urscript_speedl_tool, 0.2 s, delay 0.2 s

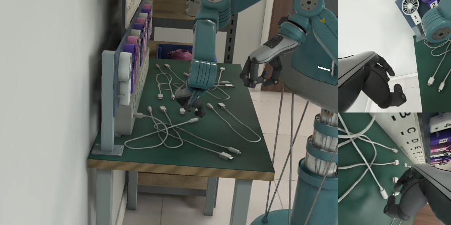R 113 576 1372, 39 86 33, -64 0 77, 11, tips 18 28 106, 17 65 108, 6 43 74. L 244 394 1115, 0 100 0, 88 0 47, 13, tips 18 -27 106, 17 -67 107, 6 -43 75. Base. Camera 605, 2 39 92, 100 -6 0

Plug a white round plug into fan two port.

speedl(in_tool([0.022, 0.001, 0.038, 0.00, 0.00, 0.00]), a=5) # right
rq_move(226) # right
set_thumb([0.000, 0.000, 0.000]) # right
set_index([0.000, 0.000, 0.000]) # right
set_middle([0.000, 0.000, 0.000]) # right
speedl(in_tool([0.000, 0.000, 0.000, 0.00, 0.00, 0.00]), a=5) # left
rq_move(219) # left
set_thumb([0.000, 0.000, 0.000]) # left
set_index([0.000, 0.000, 0.000]) # left
set_middle([0.000, 0.000, 0.000]) # left
set_base([0.000, 0.000, 0.00])
